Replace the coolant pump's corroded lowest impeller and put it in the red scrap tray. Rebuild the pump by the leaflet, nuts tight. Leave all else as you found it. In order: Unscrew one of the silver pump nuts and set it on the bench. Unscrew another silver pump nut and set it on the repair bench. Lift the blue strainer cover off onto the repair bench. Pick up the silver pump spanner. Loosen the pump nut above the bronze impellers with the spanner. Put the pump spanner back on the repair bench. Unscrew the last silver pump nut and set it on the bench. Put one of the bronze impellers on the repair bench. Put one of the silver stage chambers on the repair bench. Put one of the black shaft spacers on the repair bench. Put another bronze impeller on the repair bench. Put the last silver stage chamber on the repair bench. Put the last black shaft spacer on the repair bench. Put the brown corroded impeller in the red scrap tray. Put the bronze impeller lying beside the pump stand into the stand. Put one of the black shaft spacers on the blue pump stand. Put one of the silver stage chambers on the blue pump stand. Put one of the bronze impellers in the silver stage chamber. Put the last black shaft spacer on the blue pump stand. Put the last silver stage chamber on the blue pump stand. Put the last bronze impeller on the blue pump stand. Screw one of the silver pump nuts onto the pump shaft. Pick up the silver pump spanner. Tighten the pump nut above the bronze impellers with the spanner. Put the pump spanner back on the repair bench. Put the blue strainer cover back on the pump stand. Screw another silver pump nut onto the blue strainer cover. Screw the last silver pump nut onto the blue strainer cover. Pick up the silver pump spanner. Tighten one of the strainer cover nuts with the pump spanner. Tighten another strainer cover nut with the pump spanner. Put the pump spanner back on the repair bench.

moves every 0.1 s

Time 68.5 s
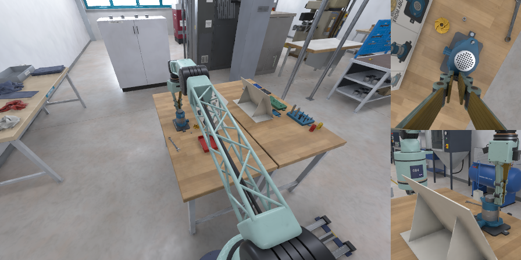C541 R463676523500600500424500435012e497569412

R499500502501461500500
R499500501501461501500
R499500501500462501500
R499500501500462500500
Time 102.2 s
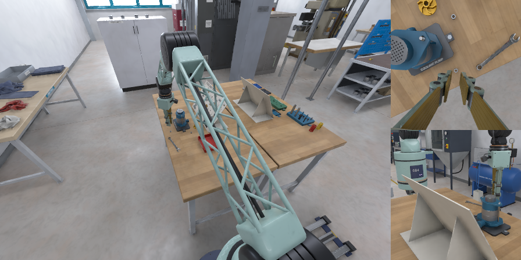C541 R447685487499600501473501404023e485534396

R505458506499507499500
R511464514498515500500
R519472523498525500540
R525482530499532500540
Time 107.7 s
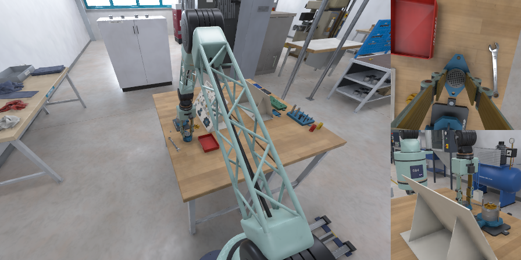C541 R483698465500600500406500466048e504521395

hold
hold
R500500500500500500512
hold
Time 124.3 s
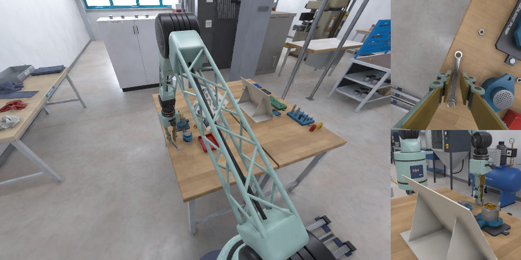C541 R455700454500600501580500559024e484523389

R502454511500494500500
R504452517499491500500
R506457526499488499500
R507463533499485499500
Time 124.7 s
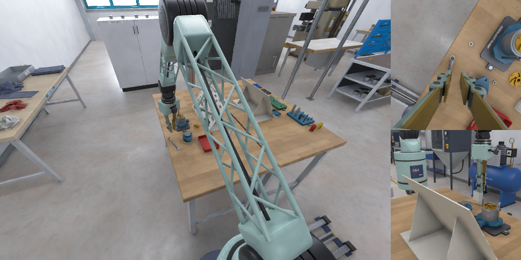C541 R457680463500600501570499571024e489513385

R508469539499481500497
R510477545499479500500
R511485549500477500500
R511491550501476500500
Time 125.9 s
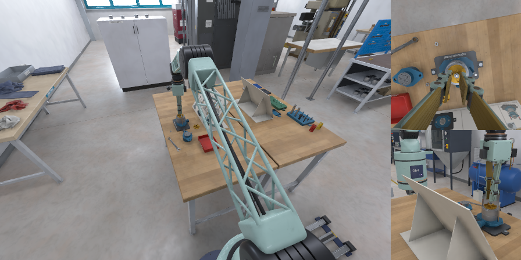C541 R467676511500600499496501600021e499548407

hold
hold
hold
R500505500501499500500
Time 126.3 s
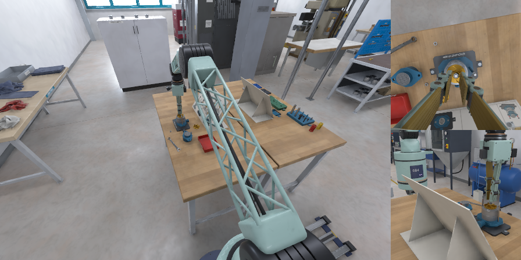C541 R467676511500600500496500600021e499547406

R500509501501498500500
R500511501500498500500
R500509501
R500505500
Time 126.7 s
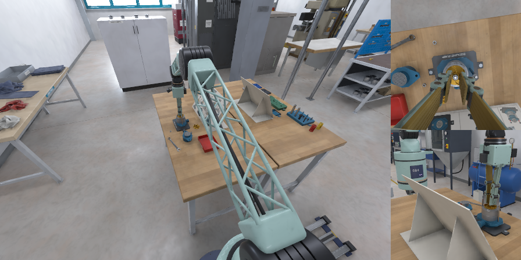C541 R467680511500600500494500600020e499549407

hold
hold
hold
hold
R500500500500500500488
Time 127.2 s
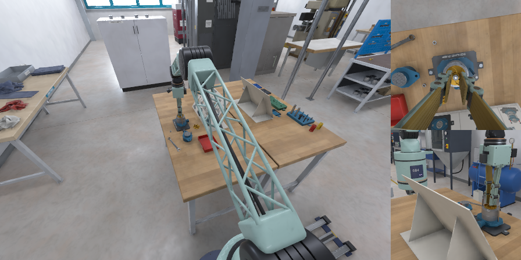C541 R467680511500600500494500600021e499549407

hold
hold
hold
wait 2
R500500501500500500496
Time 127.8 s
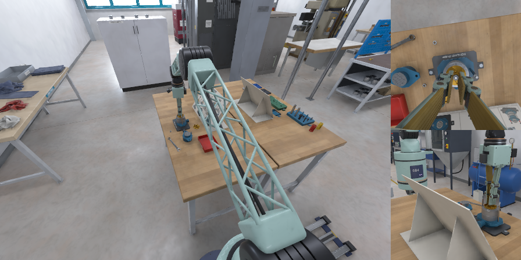C541 R467680511500600500494500600012e499549407

hold
hold
hold
hold
R500500501501491500500
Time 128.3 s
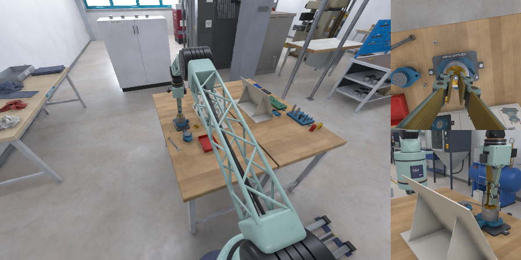C541 R467680511500600500493500600012e499550407

R500500501501481500500
R500500501500472500500
R500500501500464500500
R500500501500460500500
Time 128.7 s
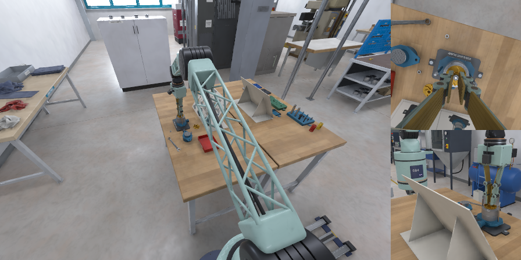C541 R467680511500600500448500585012e499549407

R500500501501459500500
R500500501500459500500
R500500501500460500500
R500500501500460500500
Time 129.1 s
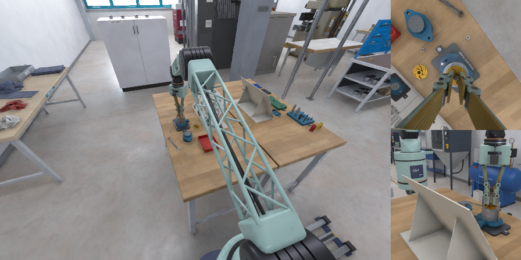C541 R467680511500600499411500546012e499550407

R500500501501459500500
R500500501501459500500
R500500501500459500500
R500500501500459500500
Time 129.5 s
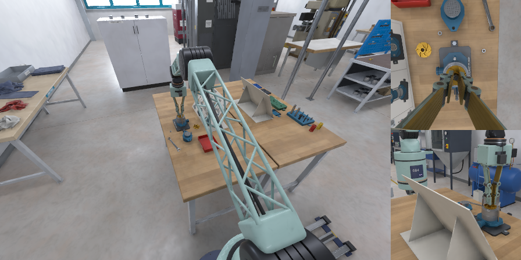C541 R467680511500600499403500478012e499550407

R500500501500459500500
R500500501501460501500
R500500501500460500500
R500500501500459500500
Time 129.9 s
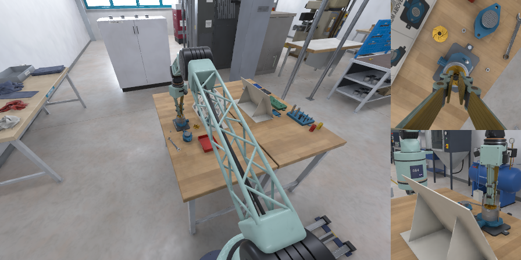C541 R467680511500600499434499425012e499550407

R500500501500459500500
R500500500501459501500
R500500500501459500500
R500500501500460500500
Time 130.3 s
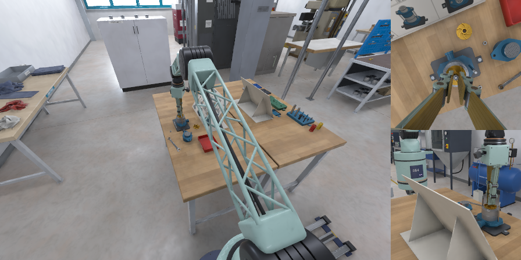C541 R467680511500600500490500400012e499549407

R500500501500460500500
R500500501500459500500
R500500500501459500500
R500500501500460500500
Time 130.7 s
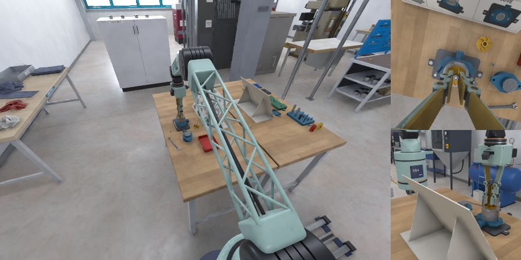C541 R467680511500600500551499414012e499550407

R500500501500460500500
R500500501500462500500
R500500500501470500500
R500500501501480500500
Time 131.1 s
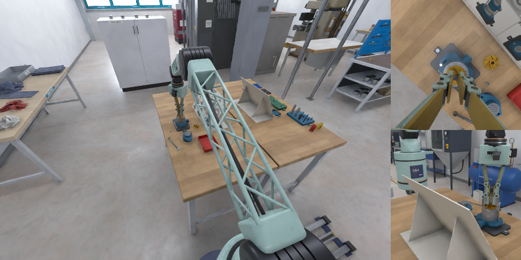C541 R467680511501600500586500450012e498550407

R500500501500489500500
R500500501500497500510
R500500501500500500505
hold
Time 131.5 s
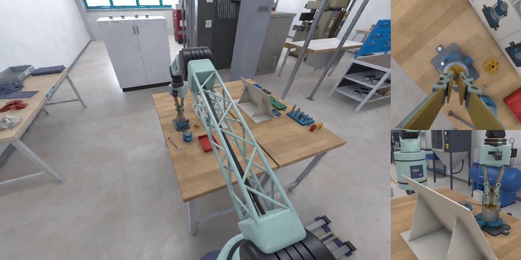C541 R467680511501600500590499455017e498550407

hold
R500500499500502500500
R500500499500509500500
R500501500500517500500
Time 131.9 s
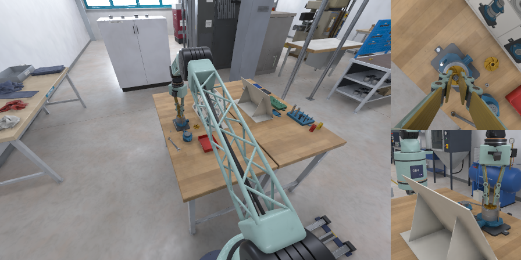C541 R467680511501600499585499447018e498550407

R500500500501527500500
R500500500500536500500
R500500500500540500500
R500501500500539500500
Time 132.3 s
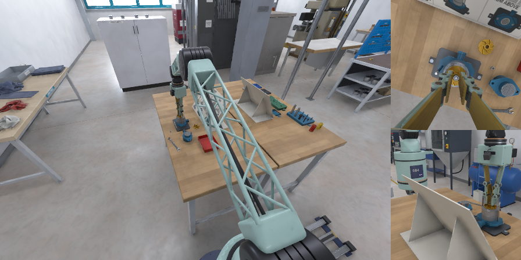C541 R467680511500600500545499411018e499550407

R500500500500539500500
R500499500500539500500
R500500500500538500500
R500500500500539500500
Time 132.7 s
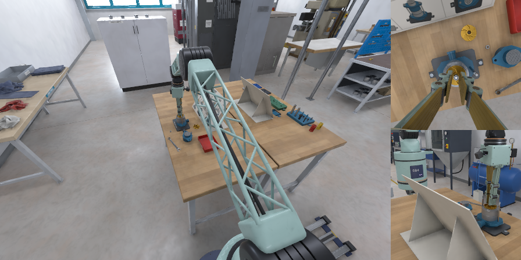C541 R467680511500600500487500401018e499550407

R500500500500539500500
R500501500500539500500
R500500500500539500500
R500500500500539500500
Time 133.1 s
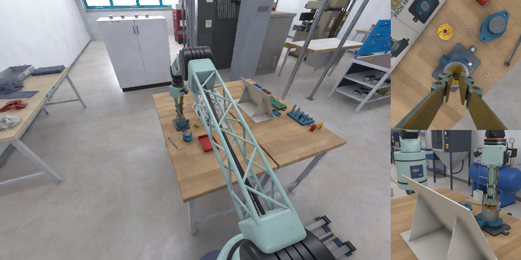C541 R467680511500600500433500426018e499550407

R500500500500539500500
R500500500500539500500
R500500500500539500500
R500500500500538500500
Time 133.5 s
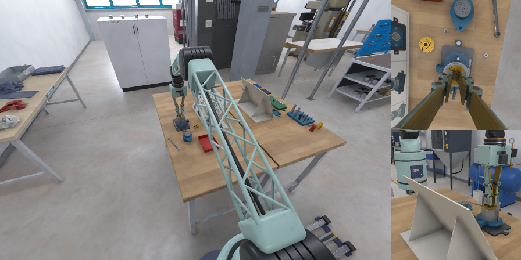C541 R467680511500600500403500477018e499549407

R500500500500538500500
R500500500500539500500
R500500500500539500500
R500500500500539500500
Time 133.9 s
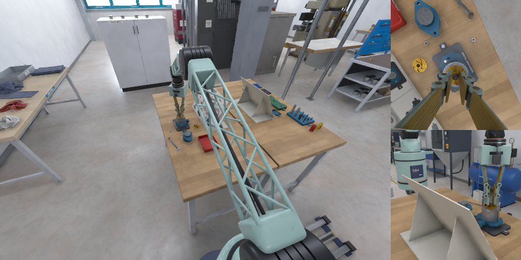C541 R467680511500600500407500537018e499549407

R500500500500538500500
R500500500500538500500
R500500500500539500500
R500500500500539500500
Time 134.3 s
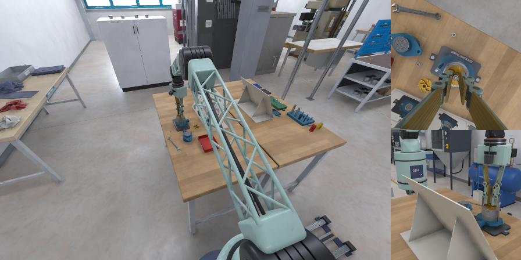C541 R467680511500600500444500583018e499549407

R500500500500539500500
R500500500500538500500
R500500500500538500500
R500500500500539500500
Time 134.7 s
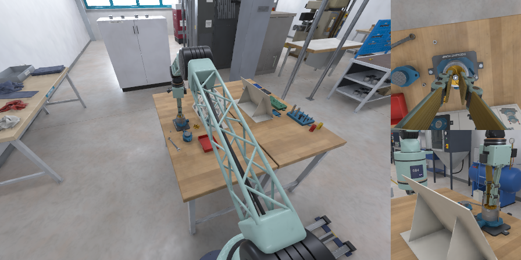C541 R467680511500600500500500600018e499549407

R500500500500539500500
R500500500500539500500
R500500500500539500500
R500500500500539500500
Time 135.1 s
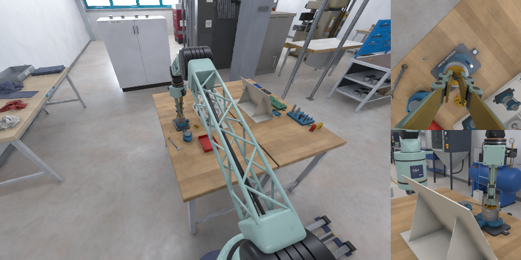C541 R467680511500600500557500582018e499549407

R500500500500537500500
R500500500500528500500
R500501500500517500500
R500500500500508500500
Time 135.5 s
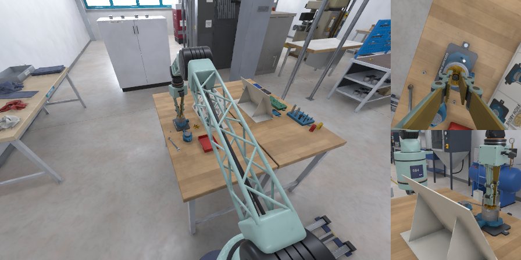C541 R467680511500600500583500555018e499550407

R500500500500502500491
hold
hold
hold
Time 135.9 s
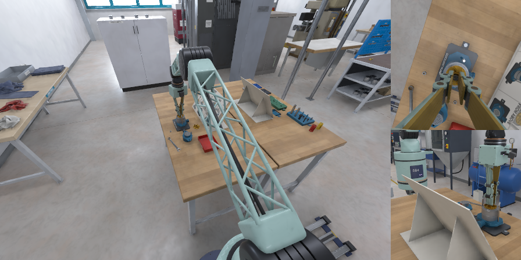C541 R467680511500600500584500555012e499550407

hold
hold
R500500500500500500496
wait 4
R500500500501491500500
R500500500501481500500
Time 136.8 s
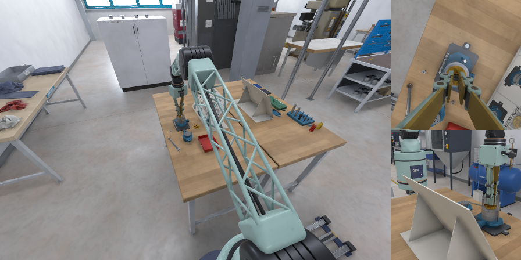C541 R467680511500600501578500563012e499549407

R500500500500471500500
R500500501499464499500
R500500501500461499500
R500500500501461500500
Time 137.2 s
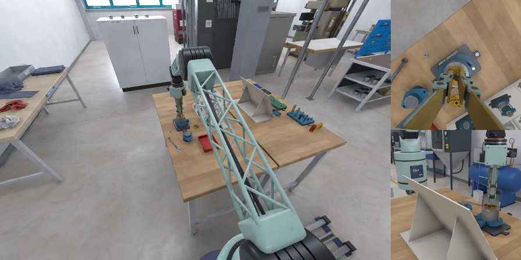C541 R467680511501600500540500592012e498550407

R500500500500461501500
R500500501500462500500
R501500501500462499500
R500500501500461500500
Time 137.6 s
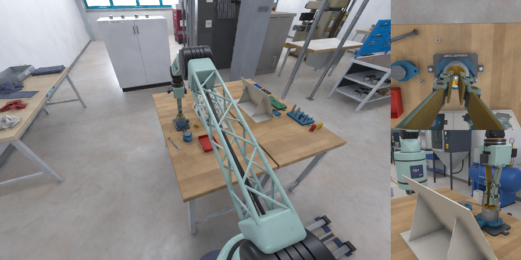C541 R467680511500600500474500597012e499549407

R500500501500461500500
R500500501500461500500
R500500501501461500500
R500500501501461500500
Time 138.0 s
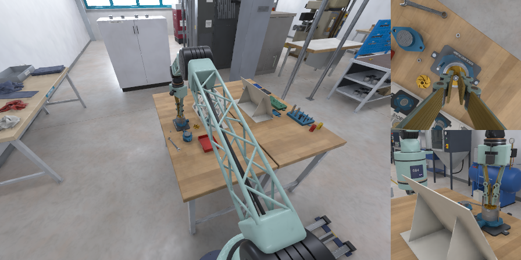C541 R467680511500600500424500565012e499549407

R500500501501461500500
R500500501500461500500
R500500501500462500500
R500500501500461500500
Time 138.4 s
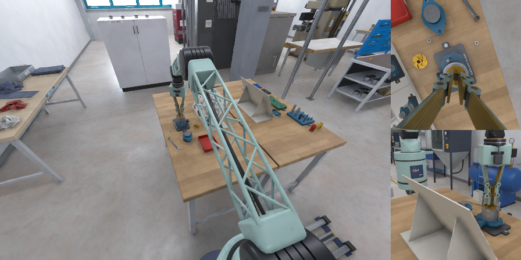C541 R467680511499600499401500511012e499549407

R500500501501461500500
R500500501501461500500
R500500501501461500500
R500500501500461500500
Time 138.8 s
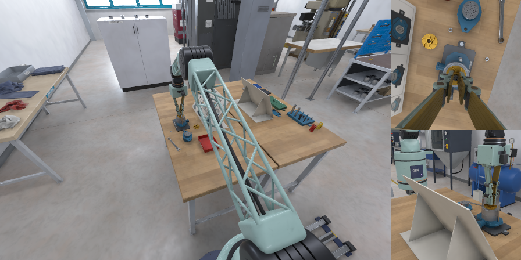C541 R467680511500600500412500452012e499549407

R500500501500462500500
R500500501500462500500
R500500501501461500500
R500500501501461500500
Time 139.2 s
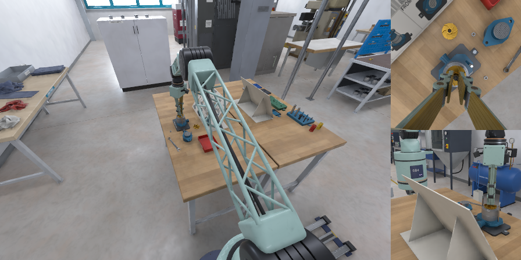C541 R467680511500600500455499411012e499550407

R500500501501461500500
R499500501500461500500
R499500501500461500500
R500500501500461500500
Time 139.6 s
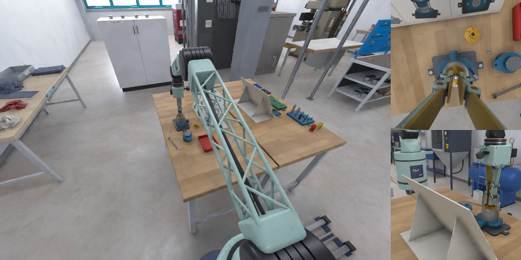C541 R467680511500600499513499401012e499550407

R500500501501461500500
R500500500501461500500
R500500500500461500500
R500500500499461500500
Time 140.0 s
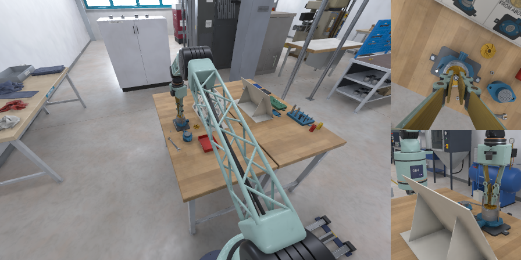C541 R467680511500600500567499426012e499549407

R500500500500464500500
R500500500501473500500
R500500500500484500500
R500500500499493500500
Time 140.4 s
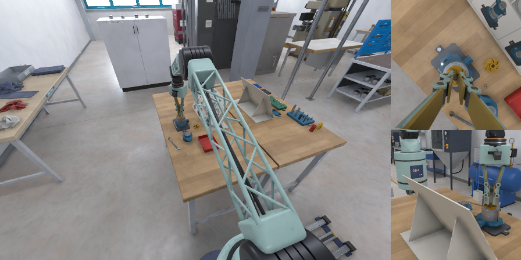C541 R467680511500600499589499454012e499549407

R500500500500498500510
R500500500501500500505
hold
hold
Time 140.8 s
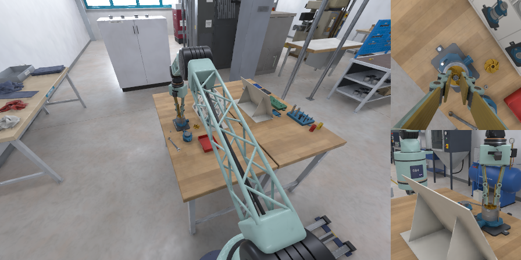C541 R467680511500600500589500455019e499549407

hold
hold
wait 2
R500500500500509500500
R500500500500519500500
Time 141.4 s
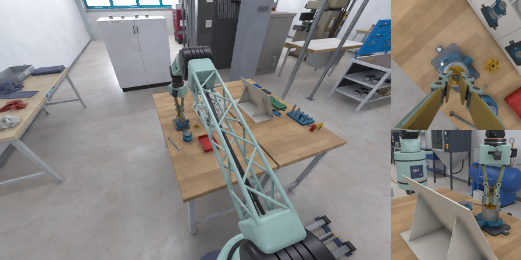C541 R467680511500600500587500450018e499549407

R500500500500529500500
R500500500500536500500
R500500500500539500500
R500500500500540500500
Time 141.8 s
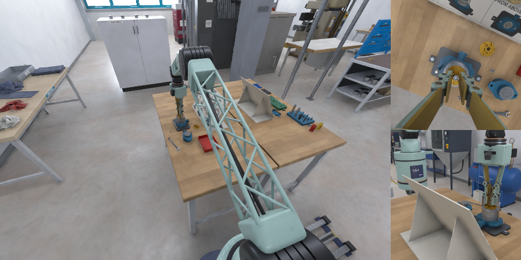C541 R467680511500600500551500414018e499549407

R500501500500539500500
R500501500500539500500
R500500500500538500500
R500500500500539500500
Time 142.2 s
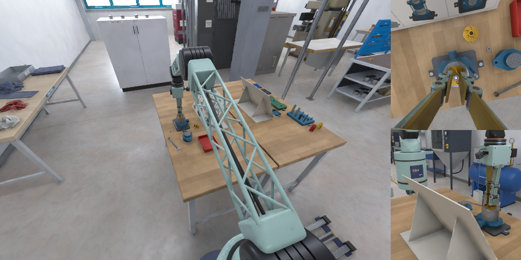C541 R467680511500600500493500400018e499549407

R500500500500539500500
R500500500500539500500
R500500500500539500500
R500500500500539500500
